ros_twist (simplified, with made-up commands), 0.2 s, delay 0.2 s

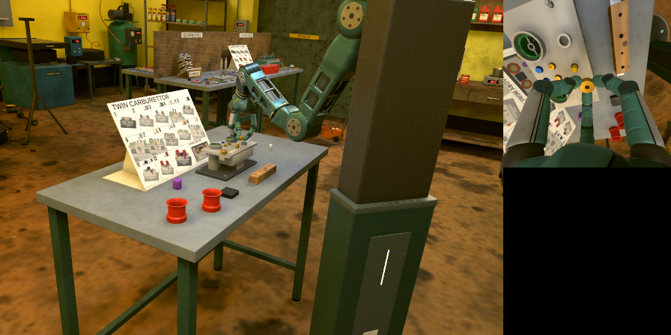R 492 162 147, 0 0 -100, -100 5 0, 19, tips 0 -18 152, 16 9 152, -15 9 153. Base. Camera -829 619 545, 87 -34 -35, -34 -94 7

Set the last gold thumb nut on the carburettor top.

twist: {linear: {x: 0.154, y: -0.119, z: -0.007}, angular: {x: 0.02, y: -0.02, z: -0.14}}
gripper: {position: 0.005}
thumb: {thumb_x: 0.000, thumb_y: -0.008, thumb_z: 0.006}
index: {index_x: 0.000, index_y: 0.000, index_z: 0.000}
middle: {middle_x: 0.002, middle_y: -0.004, middle_z: -0.007}
cmd_vel: {linear: {x: 0.000, y: 0.000}, angular: {z: 0.00}}
